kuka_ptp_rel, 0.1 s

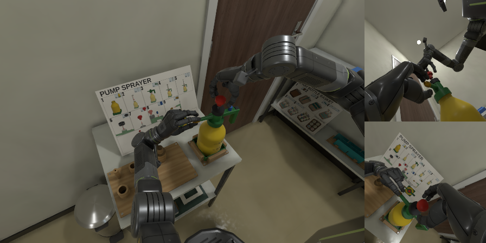R joints 84 46 -65 114 63 -88 52, 480 -159 305, 0 0 -100, 98 19 0, 49, tips 15 15 124, 24 79 126, 6 79 126, -10 40 61, -22 40 55. L joints 53 -5 -27 21 144 -101 -116, 496 -71 221, -15 -99 0, 17 -3 -99, 28, tips 16 -25 124, 24 -68 125, 5 -68 125, -10 -41 61, -22 -39 55. Torso joints 346. Base. Camera 165 182 703, 55 -33 -76, -48 -88 3

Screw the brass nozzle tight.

R: GRIP(49.8)
L: GRIP(26.6)
L: SET_ring({ring_x 0.1, ring_y -0.4, ring_z 0.9})
